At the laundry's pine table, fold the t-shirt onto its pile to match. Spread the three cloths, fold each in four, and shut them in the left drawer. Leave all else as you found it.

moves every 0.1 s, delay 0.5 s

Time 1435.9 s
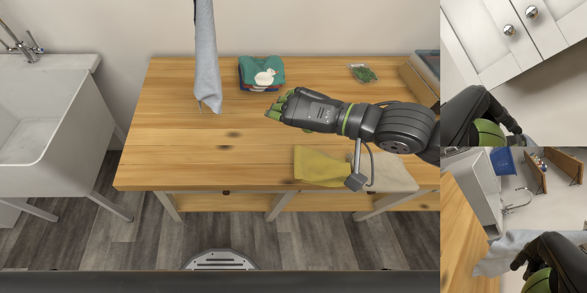C557 R533595328479572566407465508022t515521624i515572625m507544574r490540566l479539559e630565253 L489522369487572568532568434000t515461625i516447626m507455563r490457556l478458551e428512297 E500556

R482507495513497494500 L500503501501487500500
R482506496513498494500 L500503500501488500500
R481506498514498494500 L500505499501491500500
R479507499514497493500 L499511499500493500500
R477507500513497493500 L498516498500495500500
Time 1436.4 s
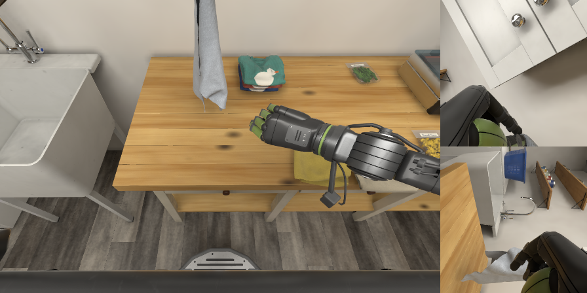C557 R525598325483555581403476495022t515521624i515572625m507544574r490540566l479539559e626576256 L490522372471571564547569445000t515461625i516447626m507455563r490457556l478458551e443512299 E500556

R478506499511498494500 L498518498500496500500e510511504
R481505499510498496500 L499517498500497500500
R486504499507498497500 L500513498500497500500
R491503499505499498500 L499509498
R495502499
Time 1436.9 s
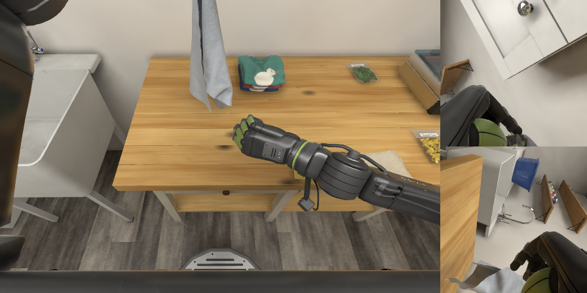C557 R515600325484535592401489486022t515521624i515572625m507544574r490540566l479539559e618590260 L491525373459570558556570455000t515461625i516447626m507455563r490457556l478458551e453515300 E500556

hold
hold
hold
hold
hold
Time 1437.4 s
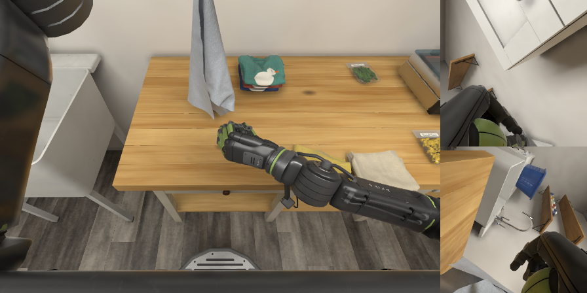C557 R507602325483521596402499482022t515521624i515572625m507544574r490540566l479539559e611598263 L491532372456570556559570459000t515461625i516447626m507455563r490457556l478458551e456518301 E500556

hold
R498500499 L498500497
hold
hold
R499501498
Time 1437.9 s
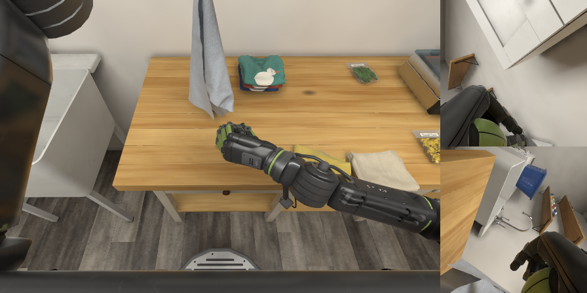C557 R507602325483521596402499482022t515521624i515572625m507544574r490540566l479539559e611599263 L491533373456570556559570459000t515461625i516447626m507455563r490457556l478458551e456518301 E500556

hold
hold
hold
L498500498
hold
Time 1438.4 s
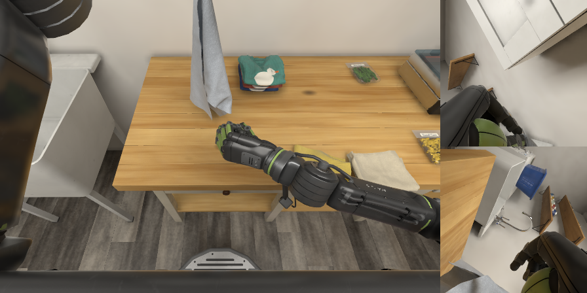C557 R506602325483521596402499482022t515521624i515572625m507544574r490540566l479539559e611599263 L490533372456570556559570459000t515461625i516447626m507455563r490457556l478458551e456518301 E500556

hold
hold
hold
hold
hold
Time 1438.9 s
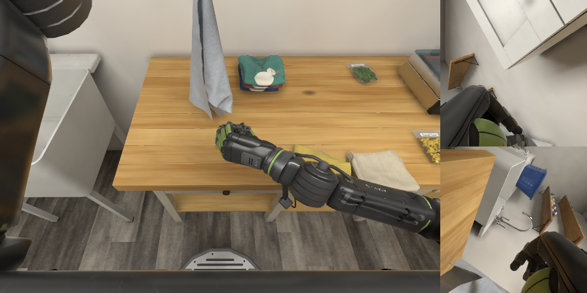C557 R506602325483521596402499482022t515521624i515572625m507544574r490540566l479539559e611599263 L490532372456570556559570459000t515461625i516447626m507455563r490457556l478458551e455518301 E500556

R496501500500502499500t500505500i500496500 L499501498
R493502501501504499500 L499502498
R487504503501507500500i500496500 L498503498
R483505504501510500500t501509498i501491498m500500499r500500499 L498504498
R480506506501513500500t500501500i500499500m499500500 L498505498
R479506507501515500500t500510498i501489498m500500499r500500498l500500499 L499505498
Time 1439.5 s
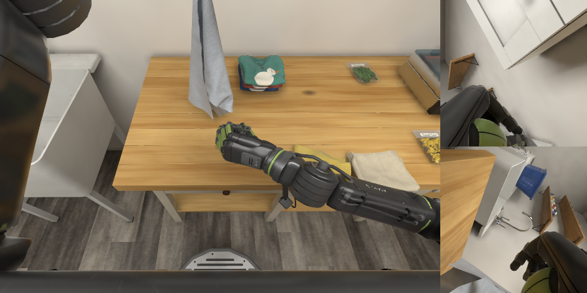C557 R506602325483521596402499483022t515521624i515572625m507544574r490540566l479539559e611599263 L490532372456570556559570459000t515461625i516447626m507455563r490457556l478458551e455518301 E500556

R480506507501515499500t499496501i499503501m500500501r499500500l500500501 L499505498
R481506507501515499500t499496501r500500501l500500501 L499505498
R482506507501515500500r500500501e456515505 L499505498
R483506508501515500500 L499505497
R486506508501515500500 L499504497
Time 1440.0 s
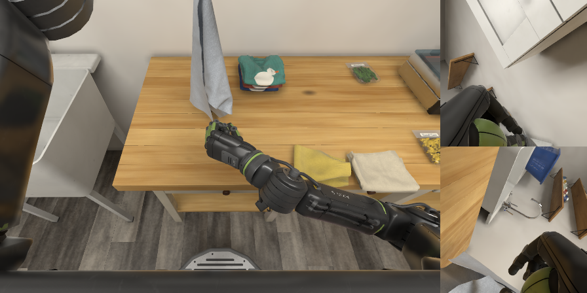C557 R500604329500520598400500500010t516529623i516565625m506544573r490540566l479539559e597611265 L490534372456570556559570459000t515461625i516447626m507455563r490457556l478458551e455519302 E500556

R488506508501515500500 L499503498
R489505508501515500500 L499503498
R490504508501515499500 L499503498
R492504509501515499500 L499503498
R492505509501514499500e470493512 L500503498e505503501
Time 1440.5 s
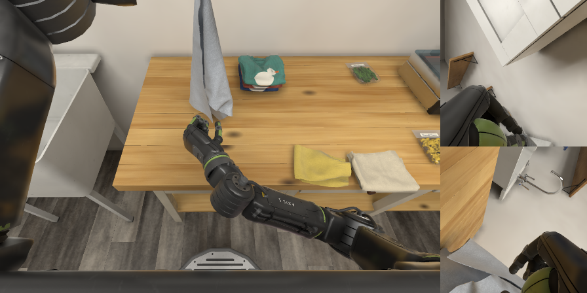C557 R491608334531518593405500531014t514526624i515567625m506544574r490540566l478539560e568623266 L490537372456570556559570459000t515461625i516447626m507455563r490457556l478458551e455520302 E500556

R492504510501515500500e473487520 L500503498
R493503510501515500500e474484522 L500502498
R494503510501515499500e475483521 L500502498
R495504509501514499500e475482520 L500502498
R497503508501513500500e479482519 L500502498
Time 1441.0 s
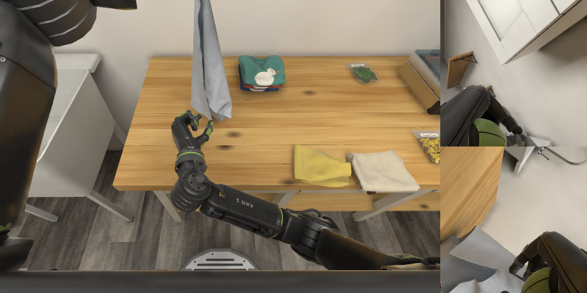C557 R487610339556516582417500556014t514526624i515567625m506544574r490540566l478539560e549624266 L490539372456570556559570459000t515461625i516447626m507455563r490457556l478458551e455521303 E500556

R498502507500511500500e482482517
R499501505500508500500e487485513 L500501497
R500500503500505500500e491489509
Re496494506
R500500499
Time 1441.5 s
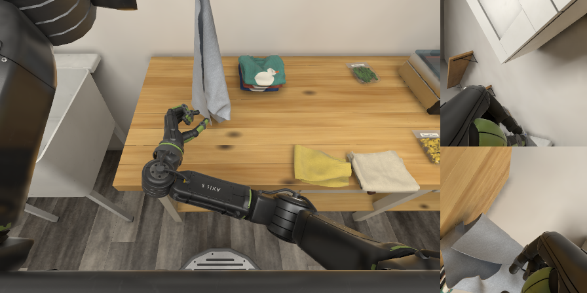C557 R485612344574514566434500575014t514526624i515567625m506544574r490540566l478539560e538617274 L490540372456570556559570459000t515461625i516447626m507455563r490457556l478458551e455521302 E500556

hold
hold
hold
R501500499
R502500499 L501500498
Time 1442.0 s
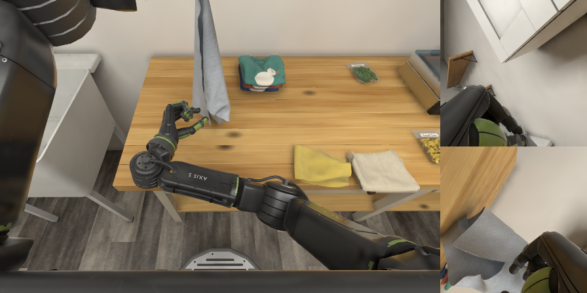C557 R485613346581514557442500582014t514526624i515567625m506544574r490540566l478539560e532611279 L490540372456570556559570459000t515461625i516447626m507455563r490457556l478458551e455521303 E500556

R502499499 L502500498
hold
hold
hold
hold
hold
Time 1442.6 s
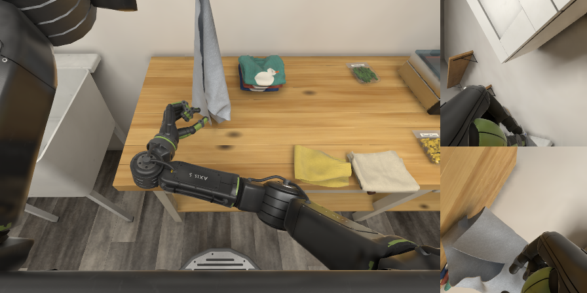C557 R485613346581514557442500581014t514526624i515567625m506544574r490540566l478539560e532612279 L491540372456570556559570459000t515461625i516447626m507455563r490457556l478458551e455521302 E500556

hold
hold
hold
hold
R501500497500498500500t501494500i500506500
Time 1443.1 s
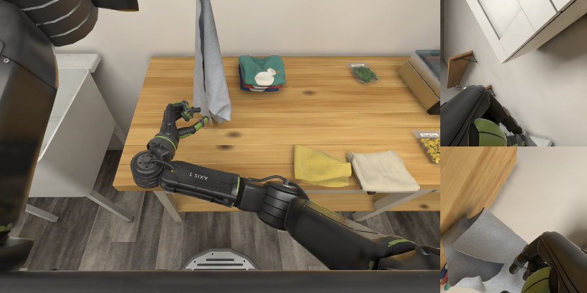C557 R485612346581514557442500581014t514526624i515567625m506544574r490540566l478539560e533612279 L491540372456570556559570459000t515461625i516447626m507455563r490457556l478458551e456521302 E500556

R502501495499496501500e510498506
R503502492499493502500i500505500e518497511
R504502490498490502500e525496513
R505504490497487502500e530497512
R506505491497486502500e532499508 L500500498
R506506492497485502500
R505506493496485503500
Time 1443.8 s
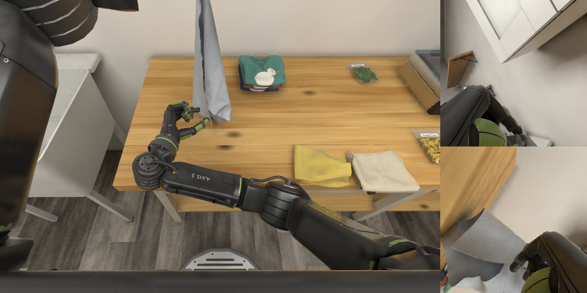C557 R485613346579515560440500580021t515522624i515571625m506544574r490540566l478539560e535612280 L491540372456570556559570459000t515461625i516447626m507455563r490457556l478458551e456521302 E500556

R505507494496485503500
R506508496497485502500
R506508497497485502500
R505508498496486503500
R504508499496486502500e530495497
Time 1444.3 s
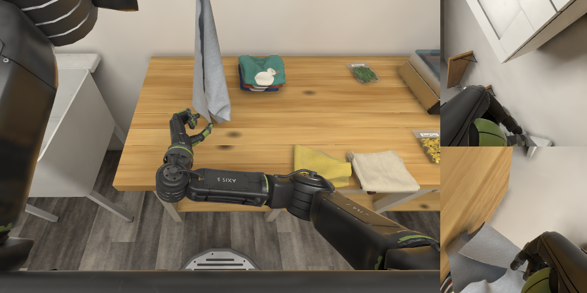C557 R487615342560522577421501561023t515520624i515573625m506544574r490540566l478539560e553612284 L491540372456570556559570459000t515461625i516447626m507455563r490457556l478458551e456521302 E500556

R505510500497485502500e531492498
R505511502496485501500e531488502
R505513505496485500500
R505513508496485501500
R505514510496484501500
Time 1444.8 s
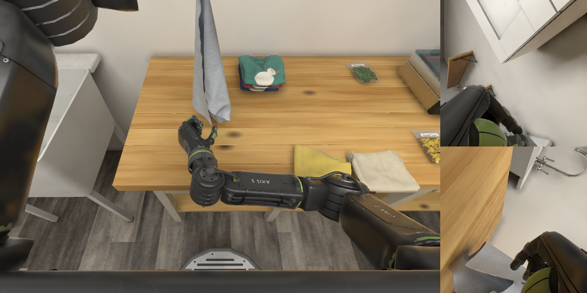C557 R489620341538529588408501540023t515520624i515573625m506544574r490540566l478539560e567611283 L491540372456570556559570459000t515461625i516447626m507455563r490457556l478458551e455521302 E500556

R505513512496484500500
R504512513496486500500
R503509514497490501500
R501508514498494501500
R499507515499497500500
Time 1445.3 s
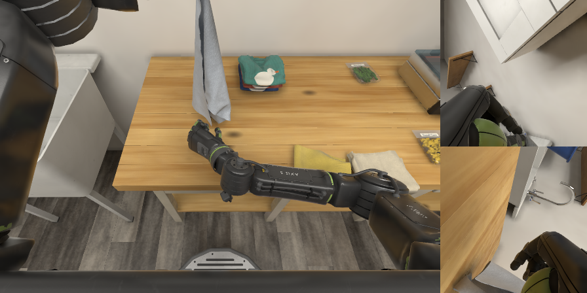C557 R490626343512536592401501513023t515520624i515573625m506544574r490540566l478539560e583606282 L491540372456570556559570459000t515461625i516447626m507455563r490457556l478458551e455521303 E500556

R497506516
R497505516
R498504513
R498502510
R498500506
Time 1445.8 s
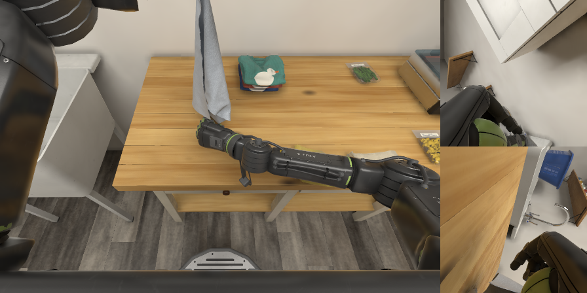C557 R492632351493542590400500492023t515520624i515573625m506544574r490540566l478539560e590598285 L491540372456570556559570459000t515461625i516447626m507455563r490457556l478458551e455521302 E500556

R499500502
hold
hold
hold
hold
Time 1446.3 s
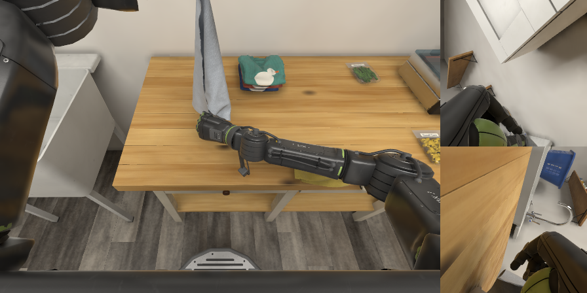C557 R491635359492542590400500491023t515520624i515573625m506544574r490540566l478539560e587597288 L491540372456570556559570459000t515461625i516447626m507455563r490457556l478458551e455521302 E500556

hold
R499501498
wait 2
R499499499
hold
Rt500505500i500495500
hold
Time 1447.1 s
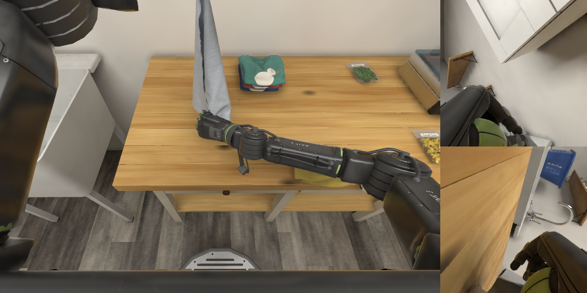C557 R490635360492542590400500491023t515520624i515573625m506544574r490540566l478539560e587597288 L491540372456570556559570459000t515461625i516447626m507455563r490457556l478458551e455521302 E500556

Rt500505500i500495500
Rt500504500i500495500
Rt500503500i500495500
Rt500503500i500495500
Rt499504500i500495500
Ri500495500
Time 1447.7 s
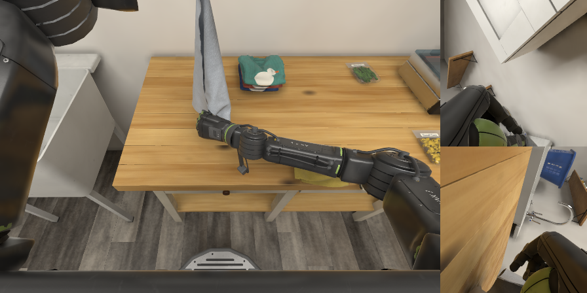C557 R490635360492542590400500491018t515524624i515570625m506544574r490540566l478539560e586597288 L491540372456570556559570459000t515461625i516447626m507455563r490457556l478458551e455521302 E500556

Rt500504500i501495500
Rt500504500i501494500
Rt500504500i500495500
Rt500504500i500494500
Rt500504500i501495500
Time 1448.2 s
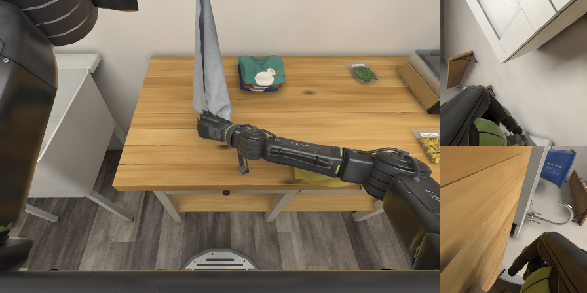C557 R490635360492542590400500491009t515529624i515563626m506544574r490540566l478539560e586597288 L491540372456570556559570459000t515461625i516447626m507455563r490457556l478458551e455521302 E500556

Rt500504500
Rt500504500i501494498
Rt500505500
Rt500506500
Ri500498500
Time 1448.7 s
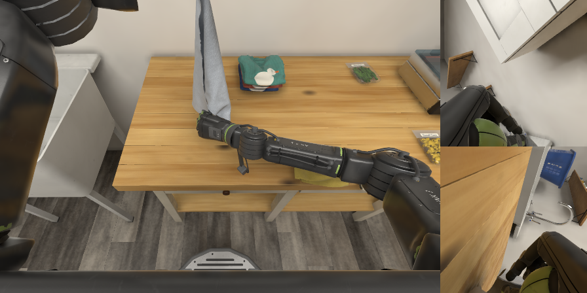C557 R490635360492542590400500491000t515535624i516555626m506544574r490540566l478539560e586597288 L491540372456570556559570459000t515461625i516447626m507455563r490457556l478458551e455521302 E500556

Rt501509497i501493498m500500499r500500499l501500499
Rt502516494i503485494m500500497r500500497l501500497
Rt502522492i504480492
Rm500500497r500500497l501500497
Rm500500497r500500497l501500497
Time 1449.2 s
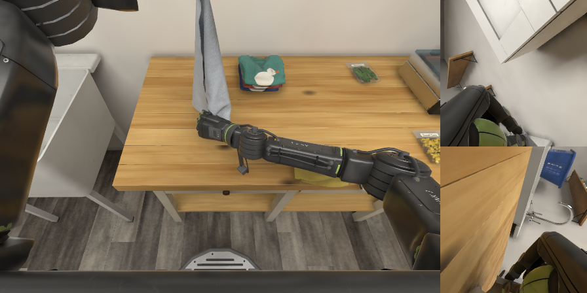C557 R490635360492542590400500491000t515538625i517552626m506544574r490540566l478539560e586597288 L491540372456570556559570459000t515461625i516447626m507455563r490457556l478458551e455521302 E500556

Rm500500497r500500497
Rm500500497r500500497l500500498
Rm500500497r500500497l500500498
Rm500500497l500500498
Rm500500497r500501498l500501498
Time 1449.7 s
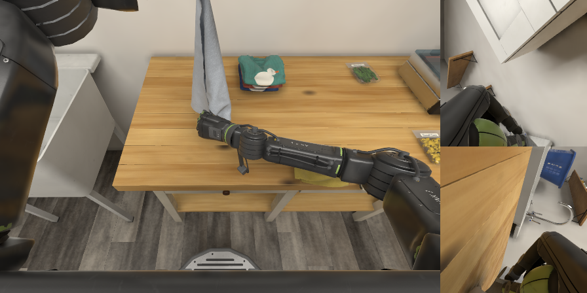C557 R490635360492542590400500491000t515538626i517551625m506544571r490540563l479539557e586597288 L491540372456570556559570459000t515461625i516447626m507455563r490457556l478458551e455521302 E500556

Rm500500497
Rm500501498l500501499
Rr499501499l500501499
Rm500501499
Rr499501499l500501499
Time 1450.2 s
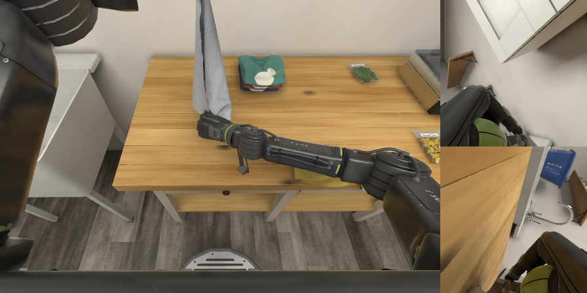C557 R490635360492542590400500491000t515538626i517551625m506544566r491540558l479539553e586597288 L491540372456570556559570459000t515461625i516447626m507455563r490457556l478458551e455521302 E500556

Rr500502499
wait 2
R500498494 L498500499
R500496489 L496499499500501499500
R500493482499499500500 L493498500500503499500
R500490476 L491498501500504500500
R501486472499498500500 L489498503500504500500
R503484470498498499500e511487502 L489498504500505500500
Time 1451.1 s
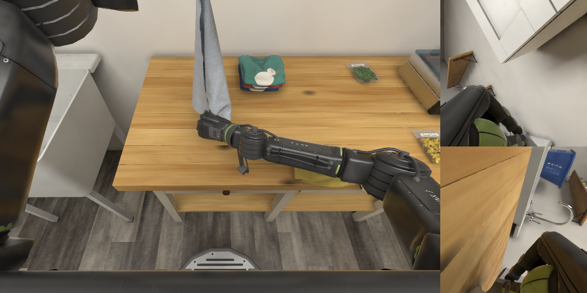C557 R490635360492542590400500491000t515538626i517551625m506545563r490543556l478542551e586597288 L491540372456570556559570459000t515461625i516447626m507455563r490457556l478458551e455521302 E500556

R504483472e511485504 L489498504500506500500
R505483474498499500500e511487502 L489499504500506500500
R506483477498498500500 L489500503501505500500
R507481480 L489499503501505500500
R508480485498499500500 L489500504500505499500
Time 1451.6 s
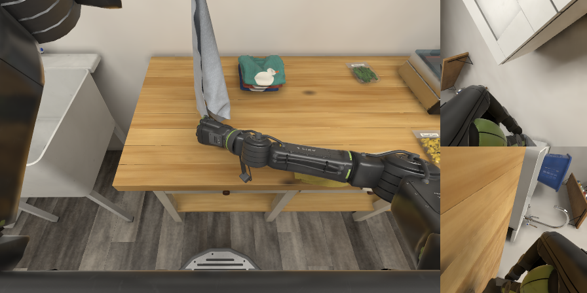C557 R491630350490543590401499489000t515538626i517551625m506545563r490543556l478542551e591596287 L488539374459571558557569456000t515461625i516447626m507455563r490457556l478458551e450520303 E500556

R510480489497498501500 L489501504500505499500
R512479491496498502500 L490502504500505499500
R514478491495499503500 L490502504499505500500
R516477492495499503500 L490503504499506500500
R518476493495498503500 L490504503500506499500
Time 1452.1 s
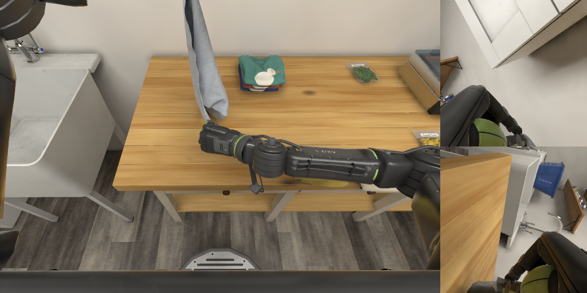C557 R494621338488546588401499486000t515538626i517551625m506545563r490543556l478542551e598590286 L482539377465570562552570450000t515461625i516447626m507455563r490457556l478458551e440520302 E500556

R519476493495498503500 L490505503500505499500
R520476493495499502500 L491505504500505499500
R520475493495499502500 L491506504499506500500
R519474494495498503500 L490507504499506500500e487514502
R519474494495498503500 L490507504500505499500e488516503
